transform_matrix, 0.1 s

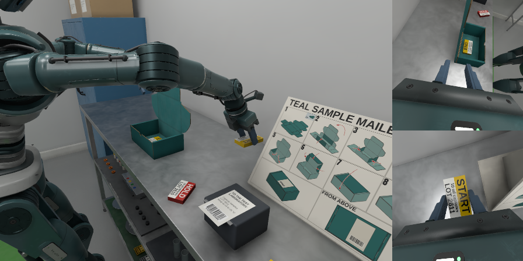R 662 -335 106, 46 -1 -89, -2 -100 0, 49. L 522 192 189, 2 -74 -67, -100 -3 0, 36. Base. Camera 78 -884 474, 51 76 -40, 83 -56 -1
right matrix: 0.889 -0.023 0.458 0.662 -0.018 -1.000 -0.014 -0.335 0.458 0.004 -0.889 0.106; gripper: 0.049
left matrix: 0.019 -1.000 0.022 0.522 -0.667 -0.029 -0.745 0.192 0.745 0.000 -0.667 0.189; gripper: 0.036
base: 0.000 0.000 0.000

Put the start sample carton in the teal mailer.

right matrix: 0.891 -0.022 0.454 0.619 -0.018 -1.000 -0.013 -0.315 0.454 0.004 -0.891 0.118; gripper: 0.047
left matrix: 0.019 -1.000 0.023 0.522 -0.667 -0.030 -0.745 0.192 0.745 -0.001 -0.667 0.189
